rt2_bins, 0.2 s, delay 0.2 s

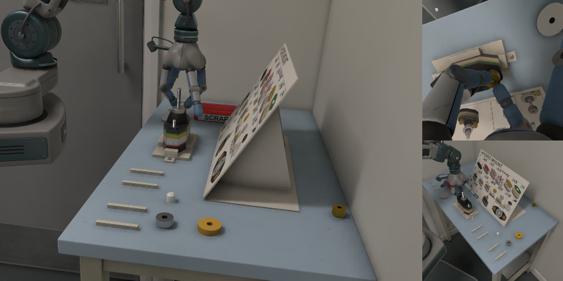R 468 28 102, -1 0 -100, 100 7 -1, 9, tips 0 -14 156, 122 0 140, 0 14 156, -122 0 140. Base. Camera 188 -1010 430, 31 88 -37, 95 -31 7

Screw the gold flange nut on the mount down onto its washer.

0 128 128 128 128 128 47 255 128 129 127 124 128 131 128 127 126 132 128 131 128 128 128
